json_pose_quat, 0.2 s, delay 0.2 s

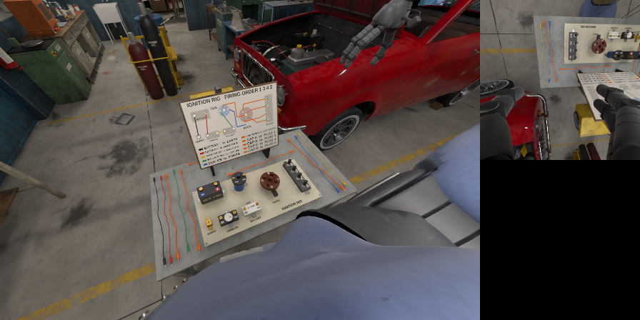R 555 -782 1463, 11 10 -99, 13 99 11, 133, tips 0 -79 177, 15 77 178, -15 77 178. Base. Camera 123 -42 1724, 56 -26 -79, -43 -90 0
{"arm": {"position": [0.555, -0.782, 1.463], "rotation": [0.050, 0.067, 0.995, 0.053], "gripper": 0.133, "thumb": [0.000, -0.079, 0.177], "index": [0.015, 0.077, 0.178], "middle": [-0.015, 0.077, 0.178]}, "base": [0.000, 0.000, 0.000]}

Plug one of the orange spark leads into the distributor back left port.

{"arm": {"position": [0.549, -0.777, 1.384], "rotation": [0.139, 0.170, 0.969, 0.115], "gripper": 0.105, "thumb": [0.000, -0.067, 0.177], "index": [0.015, 0.058, 0.178], "middle": [-0.015, 0.058, 0.178]}, "base": [0.000, 0.000, 0.001]}
